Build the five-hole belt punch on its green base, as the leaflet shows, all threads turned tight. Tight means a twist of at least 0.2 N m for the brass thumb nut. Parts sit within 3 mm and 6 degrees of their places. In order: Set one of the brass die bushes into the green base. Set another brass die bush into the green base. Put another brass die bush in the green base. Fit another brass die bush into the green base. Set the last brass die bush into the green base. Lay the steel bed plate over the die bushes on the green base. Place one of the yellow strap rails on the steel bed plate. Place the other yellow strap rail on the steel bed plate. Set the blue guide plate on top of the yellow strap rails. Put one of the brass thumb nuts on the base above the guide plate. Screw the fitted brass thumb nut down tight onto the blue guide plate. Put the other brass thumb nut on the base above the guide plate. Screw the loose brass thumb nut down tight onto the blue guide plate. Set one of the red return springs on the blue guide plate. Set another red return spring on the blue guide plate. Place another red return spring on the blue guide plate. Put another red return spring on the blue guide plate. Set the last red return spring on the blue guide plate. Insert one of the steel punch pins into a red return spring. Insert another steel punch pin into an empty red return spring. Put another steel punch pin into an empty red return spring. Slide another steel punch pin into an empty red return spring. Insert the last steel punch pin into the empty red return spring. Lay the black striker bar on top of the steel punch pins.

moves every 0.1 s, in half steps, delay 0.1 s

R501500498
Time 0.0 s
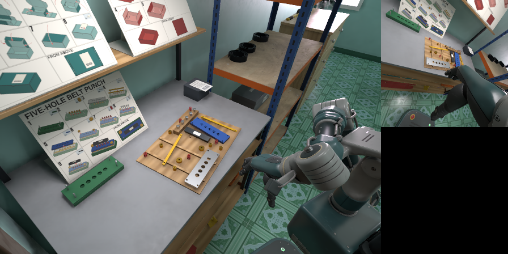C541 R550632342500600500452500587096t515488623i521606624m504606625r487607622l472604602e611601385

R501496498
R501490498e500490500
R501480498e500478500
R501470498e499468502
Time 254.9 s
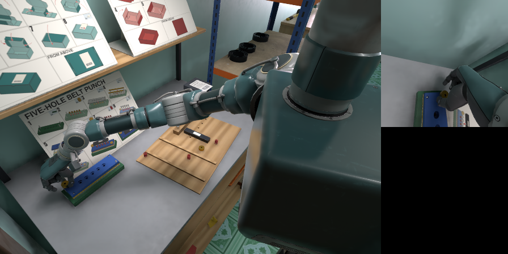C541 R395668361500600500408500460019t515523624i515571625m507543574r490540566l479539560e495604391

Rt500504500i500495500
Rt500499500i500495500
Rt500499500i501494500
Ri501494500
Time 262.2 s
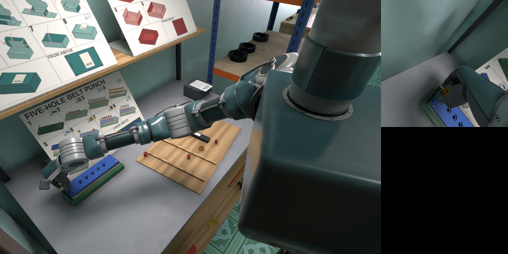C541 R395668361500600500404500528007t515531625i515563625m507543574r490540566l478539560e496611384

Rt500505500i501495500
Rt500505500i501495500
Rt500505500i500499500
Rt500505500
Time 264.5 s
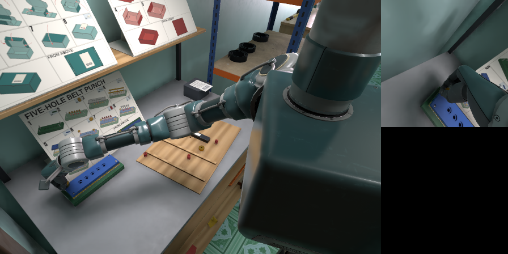C541 R395668360500600500404500528000t515544623i517552625m507545563r490542556l478542551e496611384

hold
hold
hold
hold
hold
R501498498
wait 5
R501500498500502500500
R501500498500506500500
R501498498500508500500
R501498498500508500500t504528485
R501498498500508500500t502521490i504478489r500501499
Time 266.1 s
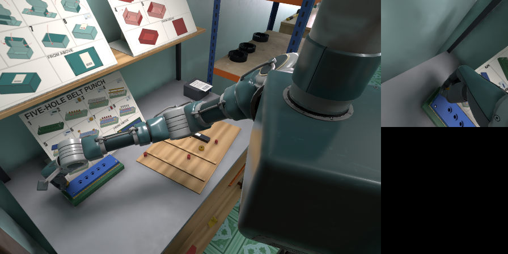C541 R395668360500600499405500532000t515544623i517552625m507545563r490542556l478542551e496611383

R502500497501508498500t502513495i503486494l500500499
R502500497500508500500t502515494i503485493
R501498498500508500500t501512495i501487494
R502498497500506500500t501515494i500484493
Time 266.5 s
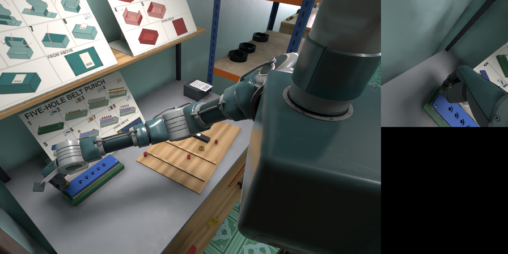C541 R395668360500600499407500537000t516544623i520553625m507545562r490543555l478542550e496611382

R501498498500500500500t501518492i500481491l501500501
Rt502518492
Rt502518492
hold
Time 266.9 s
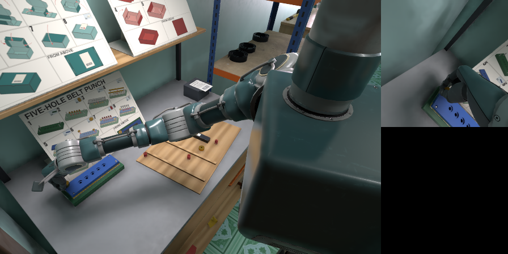C541 R395668360500600499408500539000t515544623i519552625m507545562r490543555l478542551e495612382

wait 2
Rt501513494i500485493m500500501r500499501
Rt500497499i498501498m500499505r500499502l501498503
Rt500479501i498518500m500499510r500497506l501498506
Rt501477502i499522501r500498509l501498507
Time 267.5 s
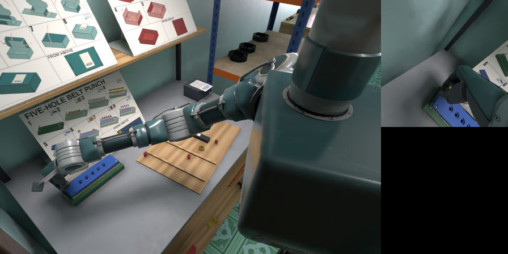C541 R395668360500600499408500539000t515541623i517553624m507544566r490542557l479541553e495612382

Rt500480501i498522502
Ri499509501m499500502r500500504l500499502
Rm499500502l500500501
Rt500499500i500499500l500500501
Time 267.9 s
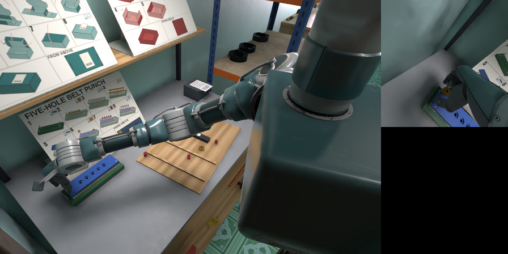C541 R395668361500600499408500539026t515519624i515576626m506544573r490540565l479539559e495611382

Rm500500501
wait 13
R502500497500492500500
R502498497502482501500
R501498498502478501500
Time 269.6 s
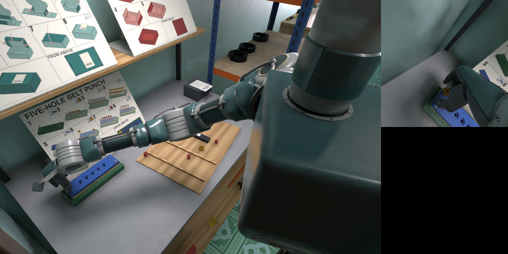C541 R395668360500600499407500537027t515518625i515576626m506544574r490540566l479539559e496611382

R501498498500478500500
R501498498500478500500
R501498498500478500500
R501498496500478500500
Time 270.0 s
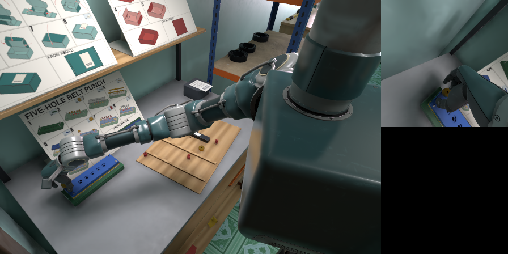C541 R395668361500600500402500521027t515518625i515576626m506544574r490540566l479539559e497611385

R502498497500478500500
R501500498500478500500
R501500498499478502500
R502498497499480502500
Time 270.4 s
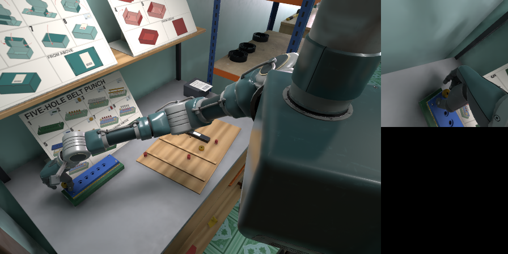C541 R395668360500600500400500505027t515518625i515576626m506544574r490540566l479539559e497609387

R502498497502480501500
hold
R501498498500496500500
hold
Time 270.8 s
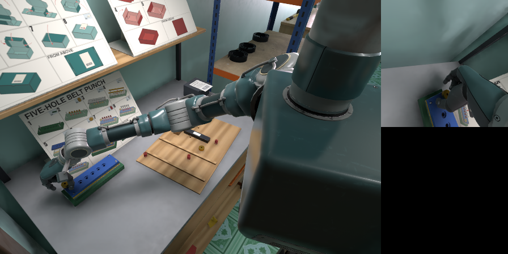C541 R395668360500600500400500492027t515518625i515576626m506544574r490540566l479539559e497608389

hold
Rt500503500i500496500
Rt500505499i500495499
Rt501514497i502485497m500500498r500500498l500500498
Rt500501500i500497500m500500501r500500501l501500500
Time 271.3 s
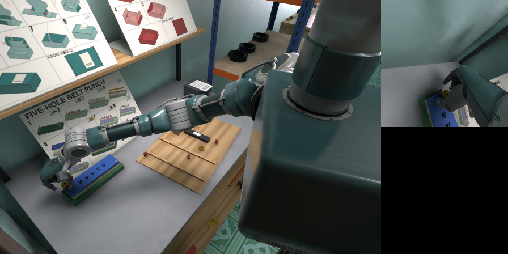C541 R395668360500600499400500492023t515521624i515573626m506544574r490540566l479539559e497608389

Rt501507499i501492499m500500499r500500499l500500499
Rt500495501i499506501m500500501r500500501l500500501
Rt500496501
Rt499495501
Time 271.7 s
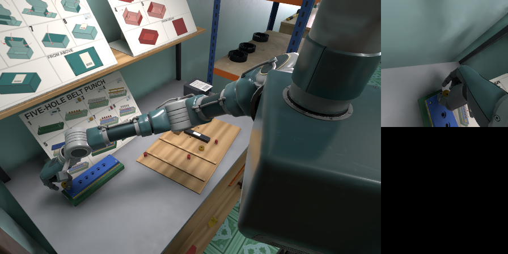C541 R395668360500600499400500492012t516527623i516565625m506543573r490540565l479539559e497608389

hold
R501498498t500498500i500502500
R501500506t500498500
R501502513501500498500
R503502517
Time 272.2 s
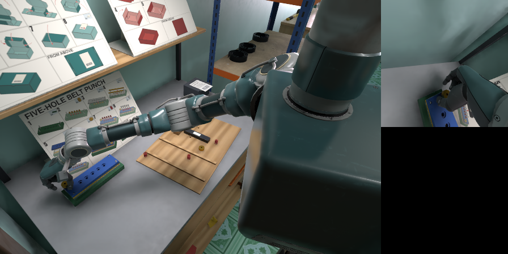C541 R395668361500600499400500492021t515522624i516572625m506543574r490540566l478539559e497608389

R504500515501500498500
R503500509
hold
hold
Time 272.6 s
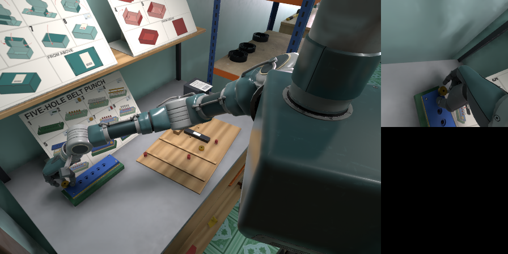C541 R395668364501600500400501492022t515521624i516573625m506543574r490540566l478539559e497607390

hold
Rt500505500i499496500
R501498496
Rt500505500i500496500
Rt500504500i500495500
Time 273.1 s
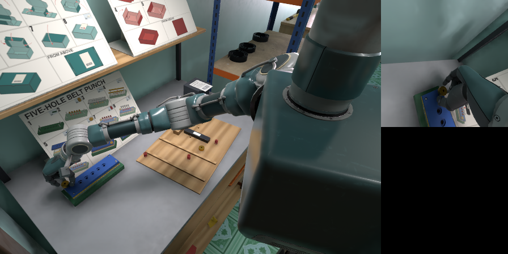C541 R395668364501600500400501492017t515524624i515570625m506543574r490540566l478539559e497607390

Rt500504500i500495500
Rt500501500i500495500
Rt500499500i500495500
Ri501495500
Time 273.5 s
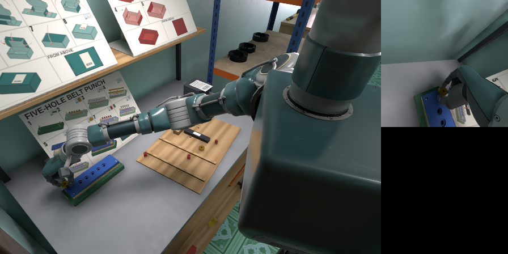C541 R395668364501600500400501492012t515527625i515565626m506543574r490540566l478539559e497607390

Rt501512497i502489497m500500499r500500499l500500499
R504500498502508501500t502525492i504479491m500500497r500500497l501500497
R504500498502516501500t503533487i505470485
R502498497500518500500m500500497r500500497l501501497
R502498497500518500500m500500497r500500497
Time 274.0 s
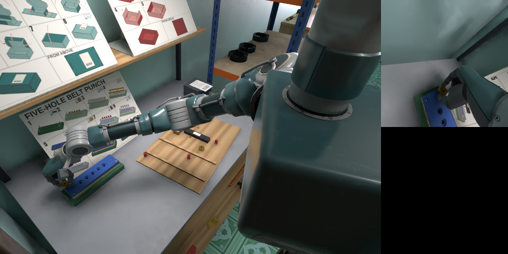C541 R395668364500600500400500497009t515529624i517562625m506543572r490540564l479539557e497608390

Rm500500497l500500498
R501498498500504500500m500500497r500500497l500500498
R501498498
Rt505530488i504470486m500500497r500501497l500501498
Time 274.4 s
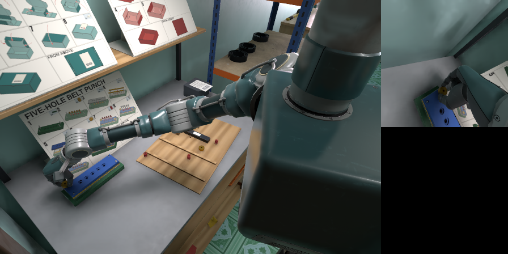C541 R395668364501600500400501506008t514530624i517562625m506544568r490540560l479540554e497609389

hold
R501498498500508500500t506530488m500500497r500501498l500501498e494496498
R501498498500516500500
R501498498502518501500
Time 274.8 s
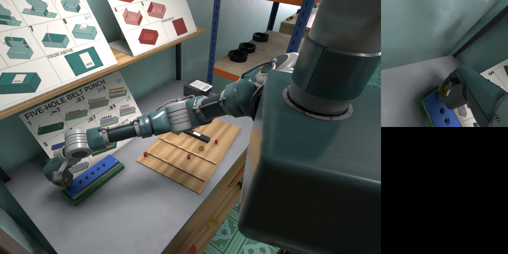C541 R395668364501600500400501510008t514530624i517562625m506544564r490541557l478541552e497609389

R501498498502518501500t507531487m500501499r499501499l500501499
hold
R501498498500504500500
hold
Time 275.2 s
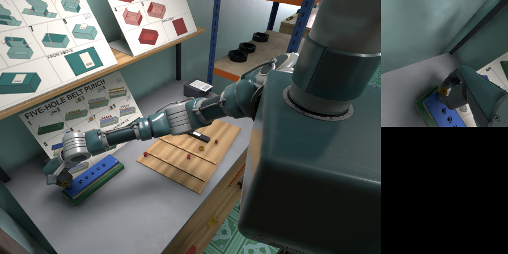C541 R395668364500600500402500519009t512530624i517562625m506545563r490542556l478542551e497610387

Rt510531487i504471486r500501499
R503498500500502500500
R503498500500508500500
R501498498501516498500
R501498498501520498500
R501498498500520500500
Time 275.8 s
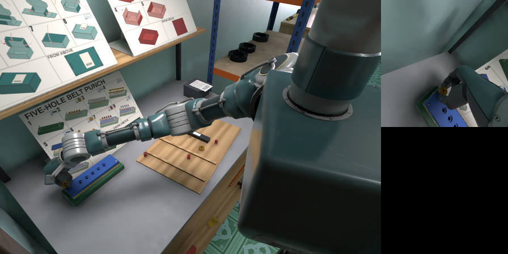C541 R395668364501600500403501524008t512530624i517562625m506545563r490543556l478542551e497610386

Rt512531487
hold
R503498500502502501500
Rt514531487i503472487
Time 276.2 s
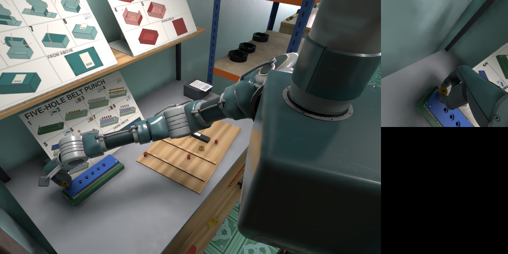C541 R395668364501600500405501532008t511530624i517561625m506545563r490543556l478542551e496611384

hold
R501498498500502500500
R501498498500510500500
R501498498500518500500t514532486i503471486
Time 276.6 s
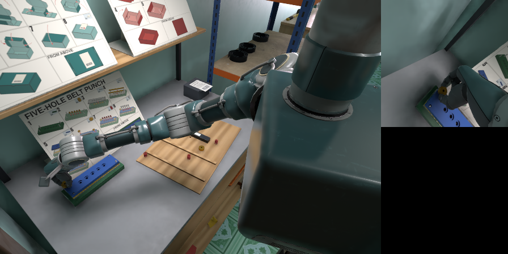C541 R395668364500600500406500534008t512530624i518562625m506545563r490543556l478542551e496611384

R501498498501516498500
Rt515532486i503472487
R502498497500502500500
hold
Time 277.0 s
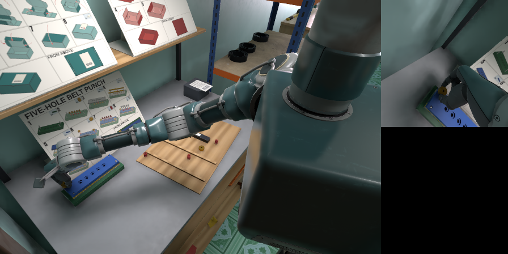C541 R395668364501600501409501541009t512530624i517562625m506545563r490543556l478542551e495611382

Rt513525492i503479492
Rt505509498i501492498
Rt500499500i499500500
Rt500498500i498501500
Rt501498500i499501500
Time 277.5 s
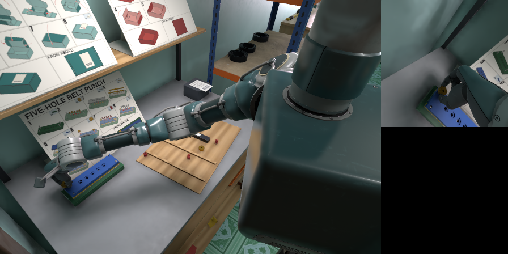C541 R395668364500600500409500541010t511529624i518563626m506545563r490543556l478542551e496611383

Rt501498500i500502500
Rt501494500i500505500m500500502r500499502l500499501
Rt502494500i499508499m500499506l501497503
Rt503497500i499505499m500498507r500500505l501498505
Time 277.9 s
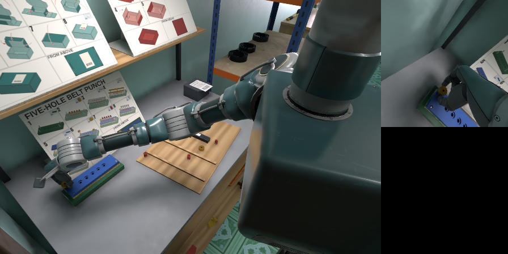C541 R395668364501600500409500541018t512524624i517568626m506544564r490542557l478541551e496611382

Ri499502500m500499507r500499504l500499503
Rm500500505r500499507l500501504
Rl501499504
Rm500501502r500499503l501499504
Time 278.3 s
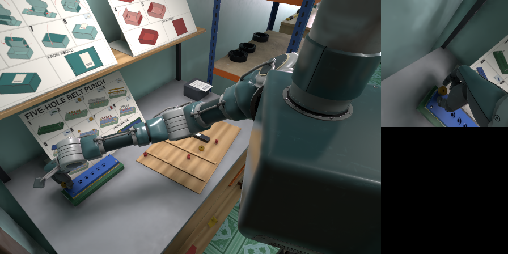C541 R395668364501600500409500541020t514522624i515572625m506543573r490541563l478540556e496611382

Rr500500502
Rr500500501
R503494500500502500500
R513472506500506500500
R527452517500512500500
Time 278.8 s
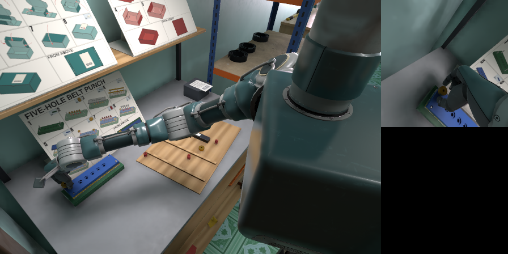C541 R395668364501600500409500541021t514522624i516571625m506544574r490540566l479539559e496611383

R551454531500524500500
R570468544500534500500e540508540
R578478549501540498500e545508541
R579478550501540498500
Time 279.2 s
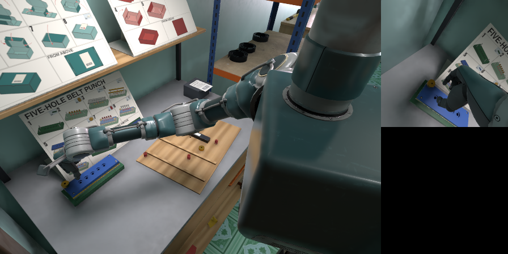C541 R404660371500600500417500555021t514522624i516571625m506544574r490540566l479539559e502612390

R581480549501540498500
R581480549500540500500
R579480550500540500500
R579480550501540498500
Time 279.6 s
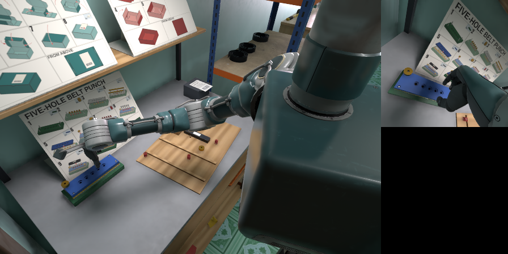C541 R421655381500600500436500577021t514522624i516571625m506544574r490540566l479539559e512615397

R582480550501540498500
R587482551501540498500e550498530
R593486552501538498500e558496533
R600490553500536497500e568496532
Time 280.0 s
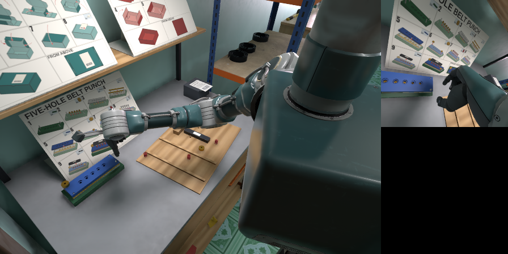C541 R438651392500600501461500592021t514522624i516571625m506544574r490540566l479539559e523615403

R604496550498532499500e578494532
R606502547500528500500e585488532
R608508541501524498500e591482530
R609514537501518498500e597476529
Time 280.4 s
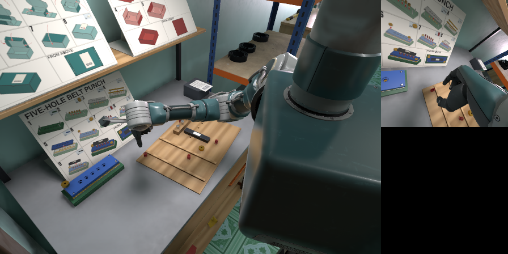C541 R459650404500600500483500599021t514522624i516571625m506544574r490540566l479539559e539614410

R606518533501514498500e601466529
R606522533501510498500e601452529
R606522530500508500500e601438529
R608524531500508500500e596422530
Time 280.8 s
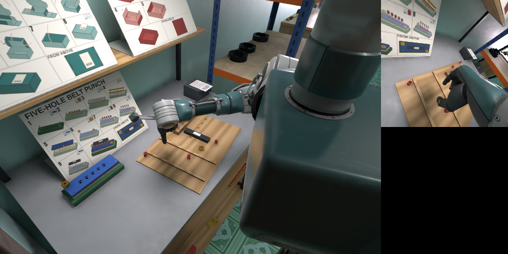C541 R479653411500600501493499600021t514522624i516571625m506544574r490540566l479539559e560607416

R608524531500508500500e586406531
R606524530501508498500e569392531
R599534525500508497500e547396528
R589544523498508499500e527412521
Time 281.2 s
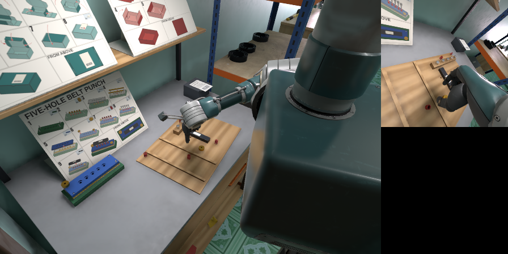C541 R504658418500600500500500600021t514522624i516571625m506544574r490540566l479539559e578588422

R560554515e519466504
R530556506e515514489
R510538500
hold
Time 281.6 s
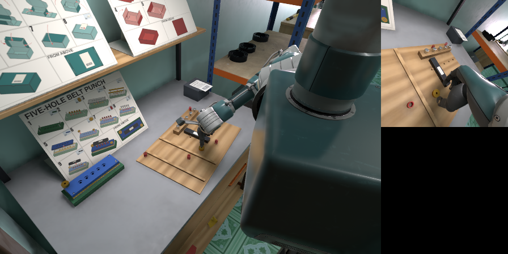C541 R517669422500600499503501600021t514522624i516571625m506544574r490540566l479539559e583580423

hold
hold
R501520498
R501536498
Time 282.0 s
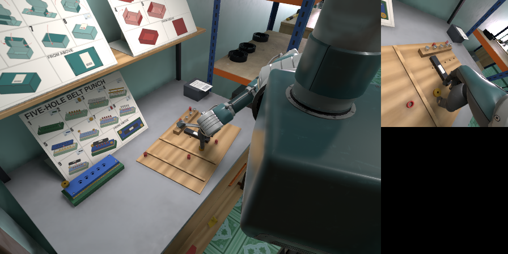C541 R518671422501600500503500600021t514522624i516571625m506544574r490540566l479539559e584582423

R501538498
R501528498
R501516498
hold
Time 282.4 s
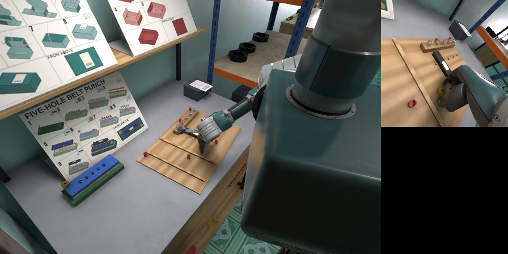C541 R518678422501600499503501600021t514522624i516571625m506544574r490540566l479539559e585588419

hold
Rt501502500i500497500
Rt501504500i500495500
hold
Rt500503501i499495500
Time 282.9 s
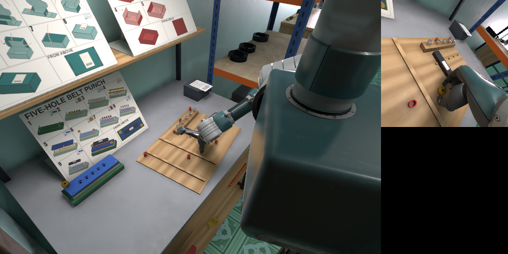C541 R518679422501600499503500600016t515525624i516568626m506544574r490540566l479539559e585589419

Rt500503501i500495500
Rt500504500i500495500
Rt500506500i501494500
Rt500505499i500496499
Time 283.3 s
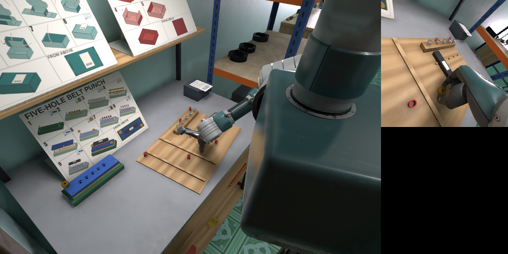C541 R518679422501600500503500600012t515527625i515564626m506544574r490540566l479539559e585589419

Rt500511497i501490496m500500498r500500498l500500498
Rt501517495i502484494m500500497r500500497l501500497
Rt502518494i503483494m500500497r500500497
Rt502518494i503483494m500500497r500500497l501501497
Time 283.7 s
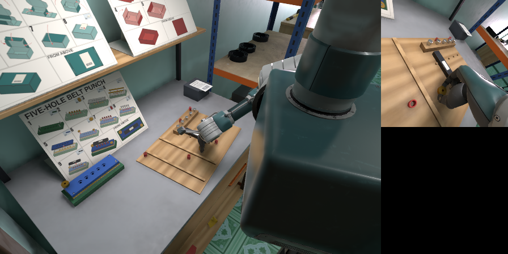C541 R518679422501600499503500600009t515529625i515563625m506544572r490540564l479539557e585589419

Rm500500497r500500497
Rt502517495m500500497r500500497l500500498
Rm500500497r500500497l500500498
hold
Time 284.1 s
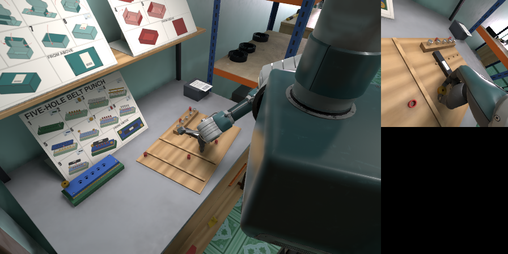C541 R518679422501600499503500600009t515529624i516563625m507544568r490540560l479540554e585589419

Rm500500497r500501497l500501498
hold
R498498499m500500497l500501498
hold
Rm500501498r500501499l500501499
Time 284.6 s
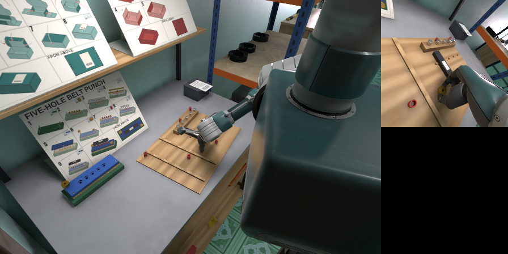C541 R518679422501600499503501600009t515529624i516563625m507544565r490541557l478541552e585589419

R501500498
hold
R501484498r499502499
R500454497
R500434497
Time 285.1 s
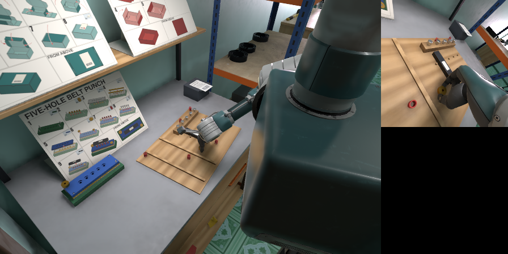C541 R518678423501600499503501600010t515529624i516563625m507545563r490542556l478542551e585588419

R501432498e479424534
R500450497e478436528
Re484464516
R500494497
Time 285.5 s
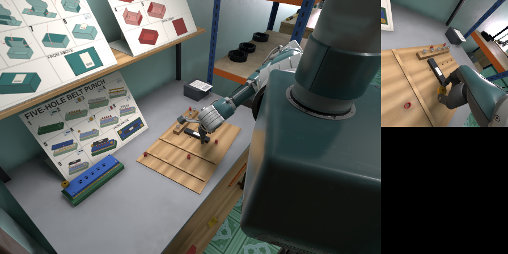C541 R518665423501600500503500600010t515529624i516563625m507545563r490543556l478542551e582574426

hold
hold
Re510512492
Re530534477
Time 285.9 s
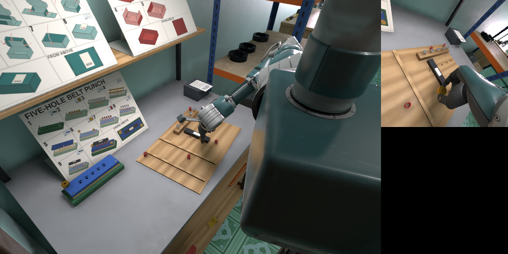C541 R518664422501600499503501600010t515529624i516563625m507545563r490543556l478542551e581573426

R501500498e545552463
Re549560454
R503500500t503517495e549566444
R503500500503502500500e544568440
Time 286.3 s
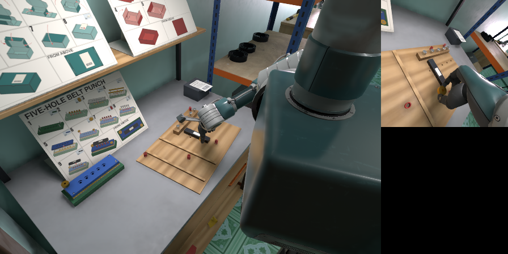C541 R518664422501600499503501600010t515529624i516563625m507545563r490543556l478542551e589583419

R502500497e537568436
Re531568431
R500500497500500500500e526568428
Re518568425
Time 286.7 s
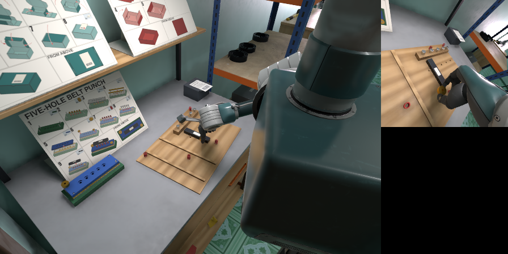C541 R518664422501600500504500600010t516529624i516563625m507545563r490543556l478542551e597597406

R501500498e513566421
Re504564420
Re497560417
R500500497e490558417
